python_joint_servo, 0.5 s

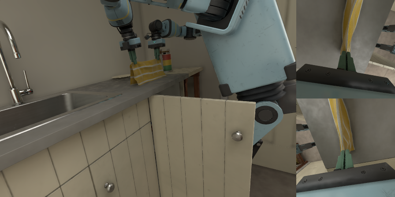R joints 105 34 -79 101 92 -95 -21, 477 -123 1040, -1 10 -99, 100 -2 -1, 2. L joints 131 34 -113 101 111 -70 -30, 482 132 1040, 0 -14 -99, -100 1 0, 2. Torso joints 467. Base. Camera -72 833 1064, 55 -79 -26, -83 -54 -12
right.servo_j([1.835, 0.587, -1.371, 1.768, 1.600, -1.650, -0.371])
right.gripper.move(0.002)
left.servo_j([2.285, 0.588, -1.970, 1.770, 1.932, -1.223, -0.517])
left.gripper.move(0.002)
torso.move(0.467)
base.move(0.000, 0.000, 0.000)

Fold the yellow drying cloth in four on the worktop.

right.servo_j([1.879, 0.596, -1.342, 1.850, 1.717, -1.702, -0.275])
right.gripper.move(0.000)
left.servo_j([2.335, 0.653, -1.928, 1.869, 1.997, -1.292, -0.483])
left.gripper.move(0.000)
